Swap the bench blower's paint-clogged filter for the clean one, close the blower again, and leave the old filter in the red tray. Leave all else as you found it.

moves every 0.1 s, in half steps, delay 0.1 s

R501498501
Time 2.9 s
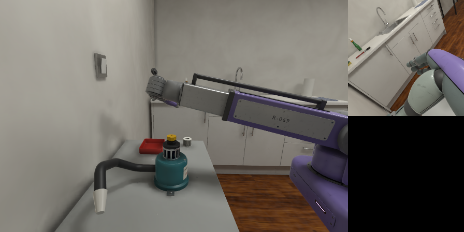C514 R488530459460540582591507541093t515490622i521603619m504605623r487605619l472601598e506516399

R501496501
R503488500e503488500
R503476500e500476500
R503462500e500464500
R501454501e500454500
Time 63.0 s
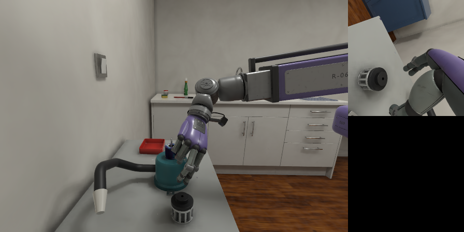C514 R504554351453588499502500400070t514505622i523590622m507590623r491531577l482532568e548505376

R483440591500514503500l500501502
R481450598500514503500
R480458600500512503500l500500502
R481468595500512503500
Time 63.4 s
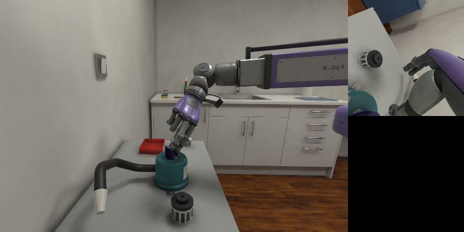C514 R500544369451587503494500400070t515505622i523590622m507590623r491531578l482532570e547497389

R485480585500512503500
R490498557501510501500
R495514531501508501500
R499516513
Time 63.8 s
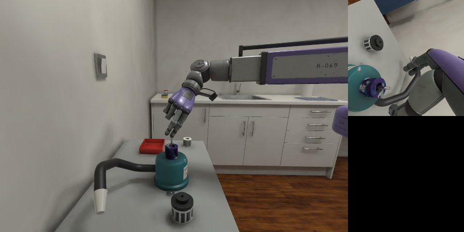C514 R497543382451587506487500401070t515505622i523590622m507590623r491531579l482532570e546497398

hold
hold
hold
R501514499t500504500i500493501m500497500
R501532499t500505500i500491501m500493500
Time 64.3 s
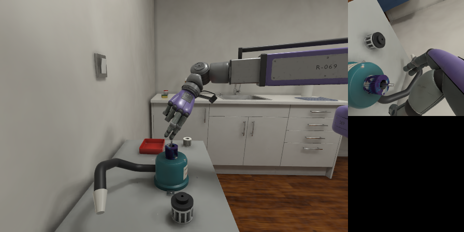C514 R497544382451587507486500401070t515505622i523590622m507590623r491531579l482532570e546497399

R501552501m500495500
R501560501t500503500i500497500m500495500
R501556501t500502500m500495500
R503542500t500502500
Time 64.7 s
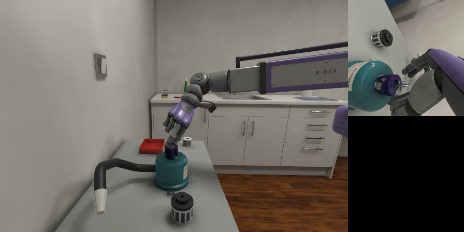C514 R497556382451587507486500401056t515510622i523581623m507583623r491531579l482532570e546507399

R501520501t500503500i500499500
Rt500503500i500502500
Rt500505499i500499500m500497499r500500498l500501500
R503498500t500501500i500502500m500500499r500500499
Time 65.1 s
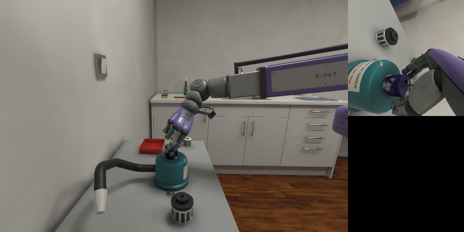C514 R497559382451587507486500401052t515514622i523582623m507580623r491531578l482532570e546509399

Rt500501500i500498500m500501500
Rt500501500i500502500m499500500l500500501
Rt499500500m500499501
Rt500503500i500499500m500495500
Rt500503500m500495500
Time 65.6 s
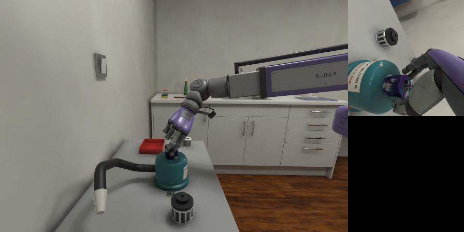C514 R497559382451587507486500401050t515515622i523583623m506579623r491531578l482532570e546509398

Rm500494500
Rt500502500m500495500
Ri500498500m500495500
Rt500502500m500500499
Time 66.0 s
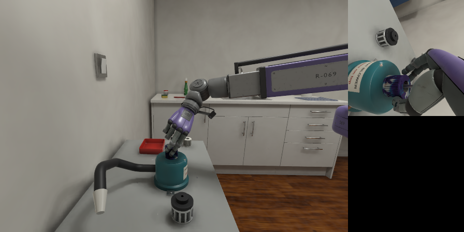C514 R497559382451587507486500401044t515518622i523581623m506573623r491531578l482532570e546509398

Rt500497500
hold
hold
Rt500499500m500501501
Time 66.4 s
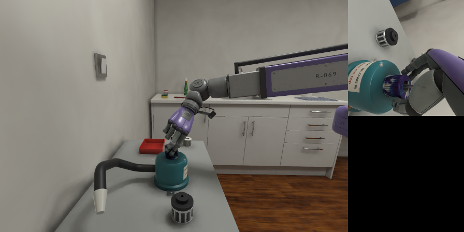C514 R497559382451587507486500401045t515516622i523579623m506574622r491531578l482532570e546509398

hold
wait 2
Rt500503500i500503500m500498500
Rt500508499i500501500m500495499r500499498l501500499
Rt500504500r500500499l501500501
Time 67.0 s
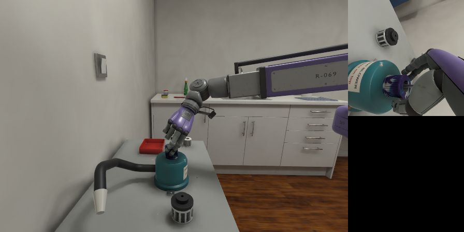C514 R497559382451587507486500401045t515517622i523580623m506574623r491531578l482532570e546509398

Rt500505500i500499500m500499500r499500500
Rt500499500
hold
Ri500499500
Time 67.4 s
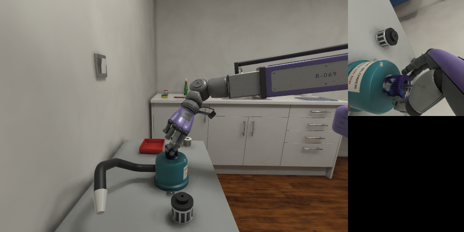C514 R497559382451587507486500401043t515519622i523580623m506574624r491531579l482532571e546509398

Rr501500499
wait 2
Rt500503500i500503500m500497499
Rt500508499i500501500m500495499r500499497l501500498
Rt501512498i500498500m500492498r500499496l501499496
Rt501512498i500496500r500499496l502499496
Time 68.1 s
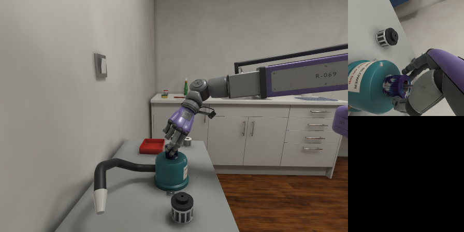C514 R497559382451587507486500401042t515520622i523581623m506573623r492531577l482532570e546509398

R501496501i500496500m500491498r500499496l502499496
R501480501t500510498r500499496l502499496
R501460501t499513497i500496499m500487497r500499496l501499496
R501432501r500499496l501499496
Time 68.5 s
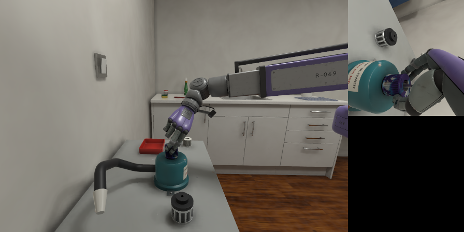C514 R497555382451587507486500401038t516521622i523576623m507573624r492530573l484530563e546507399

R500414503r500499496l501500497
R496408513500504500500r500499496l500500497
R491420530500508500500i500498500r500499496
R479462563500512500500m499487496r500499496l500500498
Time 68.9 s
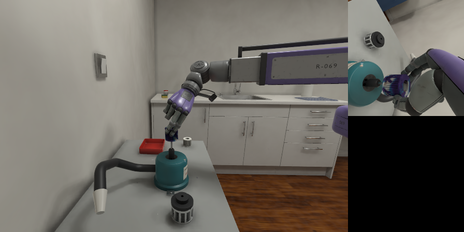C514 R497541384451587508485500401038t516521622i523575623m507573624r492529569l484530560e546496399

R470508590500514500500r500500496l500501499
R463540606499514501500
R463548609499514501500r500500497l500501499
R465548607500514500500
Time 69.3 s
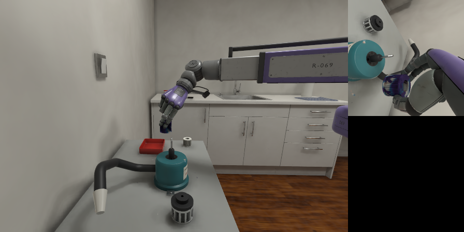C514 R491543401452587512476500403038t516521622i524575623m506573624r492529566l483531558e542495410

R466546606503512500500
R466548606503512500500r499501498
R466548606501514501500
R465548604500514500500
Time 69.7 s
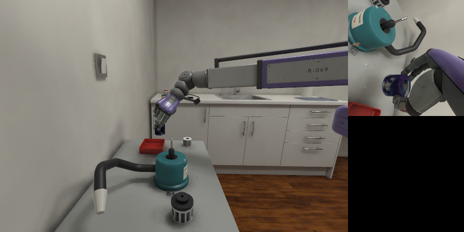C514 R483554424453587516467500406038t516521622i524575623m506573624r492529564l483531557e534506431

R465548604500514500500
R467550598501514501500
R473552584501512501500
R483546556501510501500
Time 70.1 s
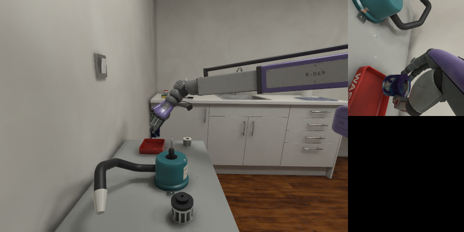C514 R477563442454587520459500409038t516521622i524575623m506573624r492529564l483531556e529512443

R492538529
R499522510503504500500
hold
R503498497500502500500
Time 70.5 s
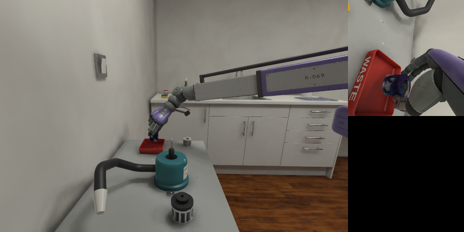C514 R475569448455587522456500410038t516521622i524575623m506573624r492529564l483531556e527519449

hold
hold
R493512499
R487526496
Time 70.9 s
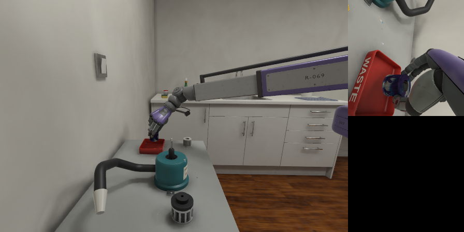C514 R475569447455587522456500410038t516521622i524575623m506573624r492529564l483531556e527519448

R487540496
R497544497
R501538499
R503528500
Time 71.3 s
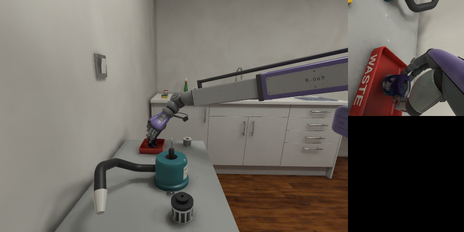C514 R473577447455587522456500410038t516521622i524575623m506573624r492529564l483531556e525525448

R501514499
hold
hold
hold
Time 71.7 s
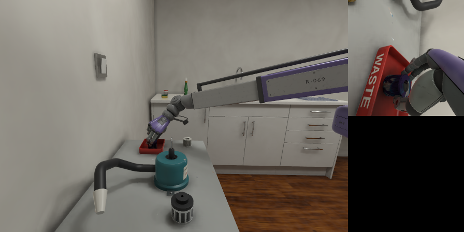C514 R473580447455587522456500410038t515521622i524575623m506573624r492529564l483531556e525529448

Rt500510498i500499500m500490497r500500499
R501498501t500504499m500497499
Rt500499500i500501500m500501500r499500500
Rr499500500
Rt500499500i500502500m500501500r500500499
R501496499m500501500r500500499
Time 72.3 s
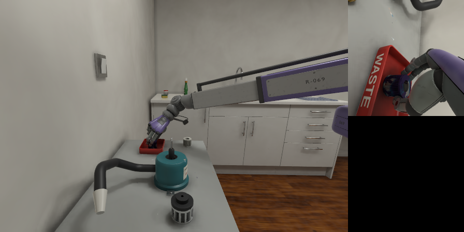C514 R473580447455587522456500410041t515519622i524576623m506574624r491529565l483531557e525529448

R501480499t500497500i500503500m500503500
R503462500t500494500i500507500m500508499r500500503l500500504
R503434503500502500500t500491500i500510500m500511499r500499505l500500505
R507416510500504500500t500490500i500512500m500512499r500501509l500501510
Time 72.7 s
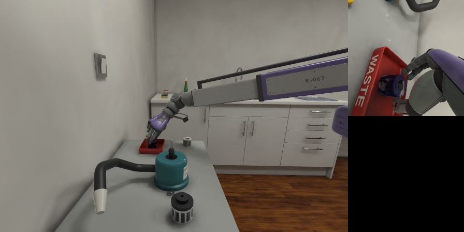C514 R473574447455587522455500410053t515514622i524583623m506582623r492529567l482531559e525523448

R516412529499508499500i500508500m500507500l500500505
R532426547499510499500i500503500l500500506
R555460561499510499500i500499500r500501503l500500505
R581492557499510499500r500501503l500501505
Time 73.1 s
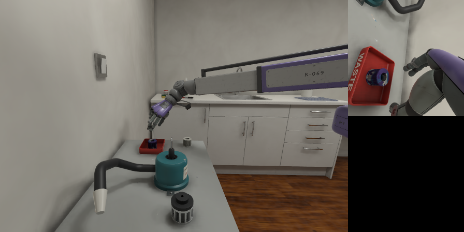C514 R479560455458587524450500413067t515507622i524590623m506589623r492530575l482531567e531511453

R600510537500510497500l500501502
R612510513500508497500i500499500r499501502l500501502
R617508495500506497500l500501502
R616508491499506499500
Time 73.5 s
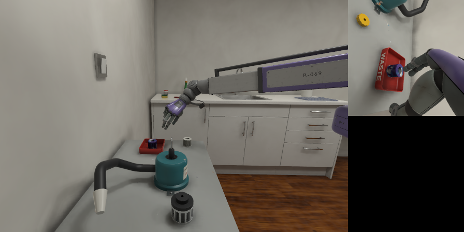C514 R499562459460588526446500416067t515507622i524588623m506589623r491531578l482532570e550512455

R610514489499508499500
R596520489499508499500
R566526494500506497500
R535528498500504497500
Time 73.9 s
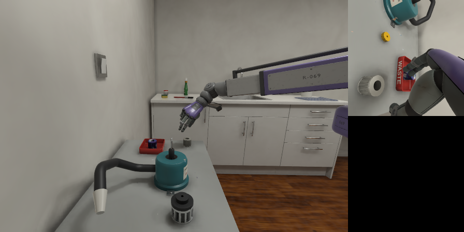C514 R516565458461588527442499419067t515507622i524588623m506589623r491531578l482532570e565514451

R513520498
hold
R500500500
hold
hold
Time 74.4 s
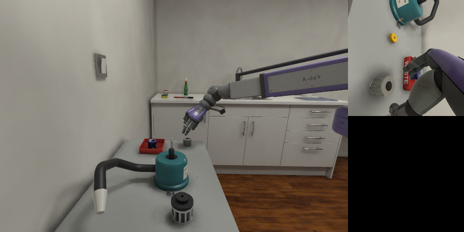C514 R519569458463589528441500419067t515507622i524588623m506589623r491531578l482532570e568517450

hold
hold
R500500497
hold
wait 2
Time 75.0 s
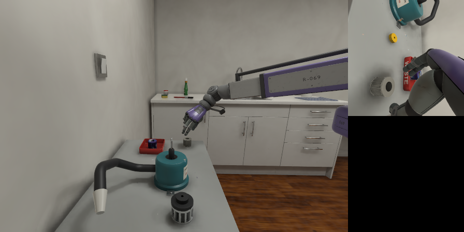C514 R519569457463589528441500419067t515507622i524588623m506589623r491531578l482532570e568517450

R493510502t500502500i500497500m500498500
R487524502t500505500i500493500m500495500
R489542503
R496552502t500504500i500495500m500495500
R500548500m500495500
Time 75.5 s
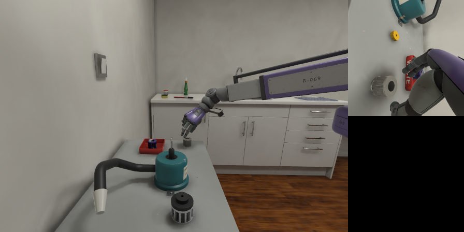C514 R517575458463589527441500419057t515511622i524582623m506584623r491531578l482532570e566524451

R501536499t500502500
R501518499t500502500
Rt500500499i500499500m500498499
Rt500505499i500496500m500496499r500499498l501500499
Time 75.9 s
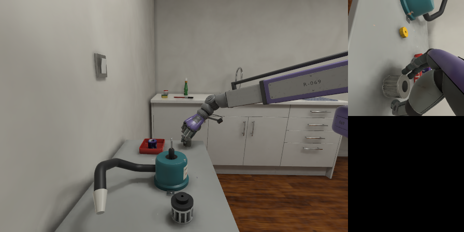C514 R517581458463589527441500419052t515513622i523580623m506580623r491531578l482532570e566528451

Rt500502500i500499500m500500499r500500499l501500500
Rt500502500i500498500m500499500
Rt500499500i500498500m500498500
Rt500502500i500495500m500496500
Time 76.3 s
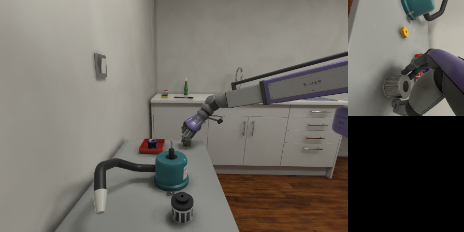C514 R517581458463589528441500419047t515516622i523578623m506578622r491531578l482532570e566528451

Rt500503500i500495500m500496500
Ri500496500m500496500
Rt500503500i500496500m500496500
Rt500498500i500501500m500496500
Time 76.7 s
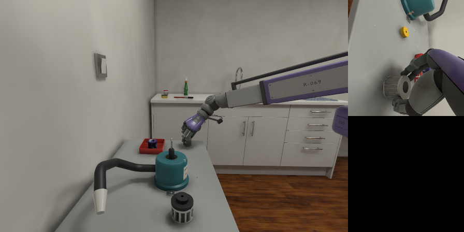C514 R517581458463589528441500419041t515517622i524573623m506573622r491531578l482532570e566528451

Ri500501500m500496500
Rt500502500i500499500m500501500
Rt500509499i500496500m500499500r500499498l501500499
Rt501514498i500493499m500498499r500499496l501499497
R500490500i499493499m500494498l502499496
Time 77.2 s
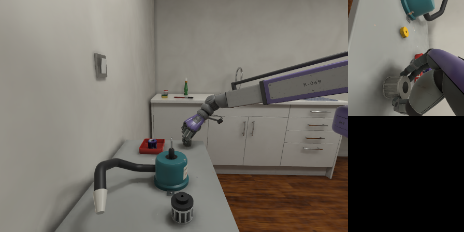C514 R517581458463589528441500419038t515519622i524572623m506572623r491531577l482532569e566528451

R500474500500498500500t501512498i499492499m500492498r500499496l502499496
R498452487500494500500m500493498r500499496l502500496
R492434465500488500500r500499496l501499496
R486428440500486500500t501511498i499494499m500496499r500499496l501499496
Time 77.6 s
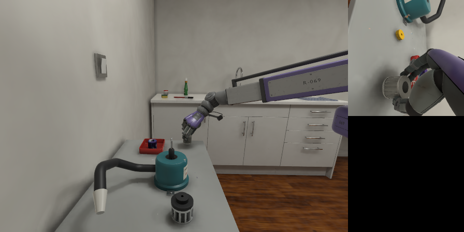C514 R517575456462589527443500418037t515519622i524572623m506571622r491530573l483531564e566524451

R479436417500484500500t501509498i499495499r500499496l501499496
R478444404500484500500t501510498i499494499r500499496
R475446399499482501500t501512498m500495499r500499496
R476448400499482501500t501510498m500496499r500499496l500501499
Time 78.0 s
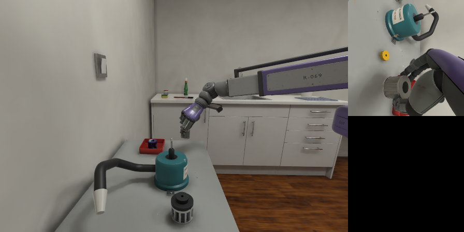C514 R512563440460589523452501412037t515519622i523572623m506571622r492529569l484530559e562513440

R475448399499482501500t501512498m500495499r500500496
R476450400500484500500t502513497i499493499l500501499
R475450402500484500500r500500497l500501499
R475450402499482501500r500500497
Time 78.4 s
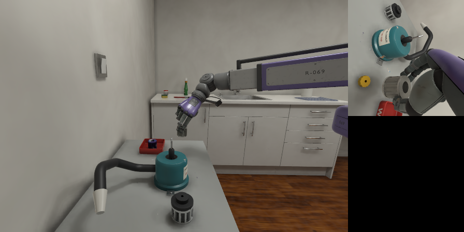C514 R507553420457589518462501408037t515519622i523572623m507571623r492528567l483531557e557505426

R475448402497482500500m499494498r500500497
R476448400497482500500
R476448400499484501500
R476452403499484501500
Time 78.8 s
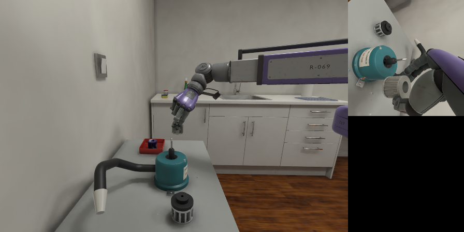C514 R501542398455589512475501403037t516519622i523572623m506571622r492528565l483531556e550495409

R476460409499484501500
R481476427499484501500
R489502454499488501500
R497514480500492500500
